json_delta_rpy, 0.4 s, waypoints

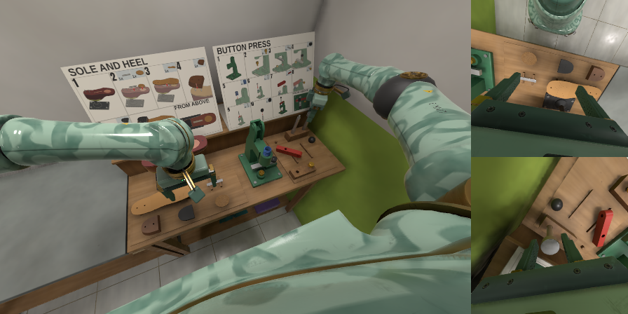R 544 -549 131, -1 0 -100, -77 64 1, 46. L 348 20 181, 0 0 -100, 0 100 0, 110. Base. Camera 128 -26 603, 55 -21 -81, -35 -94 0

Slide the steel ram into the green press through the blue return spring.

{"right": {"position": {"x": -0.4, "y": 0.2, "z": 0.3}, "rotation": {"roll": 0.0, "pitch": -0.1, "yaw": 0.0}, "grip": 0.20}, "left": {"position": {"x": -0.2, "y": 0.0, "z": 0.1}}, "base": {"forward": -0.1, "left": 0.0, "turn_left": 0.0}}
